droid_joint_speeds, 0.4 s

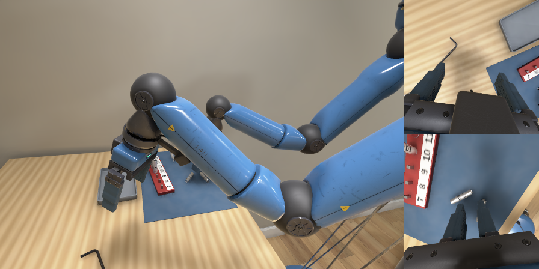R joints -26 29 83 -4 -102 -140, 590 10 51, 19 1 -98, -26 -96 -7, 23. L joints 10 33 96 0 -111 -5, 637 314 154, 29 5 -96, 9 -100 -3, 94. Torso joints 621. Camera 363 607 470, 32 -85 -42, -92 -39 8

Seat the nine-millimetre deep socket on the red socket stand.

[0.12, 0.27, -0.48, 0.30, -0.38, 0.32, 0.76, 0.00, 0.00, 0.00, 0.00, 0.00, 0.00, 0.00, 0.000]
